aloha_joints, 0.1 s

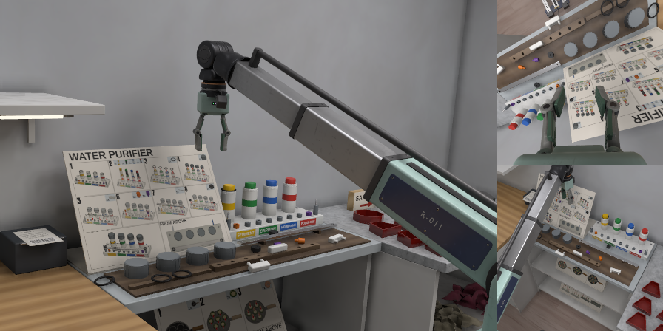R joints -6 113 204 207 0 -113 27, 849 80 287, 0 -1 -100, 37 93 0, 52. Torso joints 546. Base. Camera -327 943 495, 75 -64 -17, -64 -77 6
[-0.101, 1.971, 0.204, 0.207, -0.007, -1.967, 0.476, 0.55, 0.546, 0.000, 0.000, 0.000]

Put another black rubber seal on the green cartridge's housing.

[-0.186, 1.973, 0.183, 0.186, 0.005, -1.974, 0.827, 0.55, 0.546, 0.000, 0.000, 0.000]
